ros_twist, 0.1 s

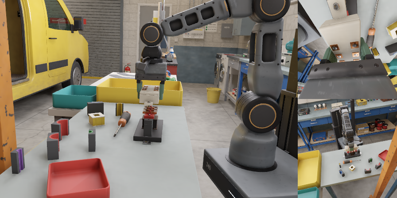R 383 -90 123, -1 1 -100, 97 -25 -1, 57. Base. Camera 535 723 298, -17 -96 -22, -98 17 4

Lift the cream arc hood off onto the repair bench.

twist: {linear: {x: -0.034, y: -0.149, z: 0.005}, angular: {x: 0.00, y: 0.00, z: 0.00}}
gripper: {position: 0.047}
cmd_vel: {linear: {x: 0.000, y: 0.000}, angular: {z: 0.00}}
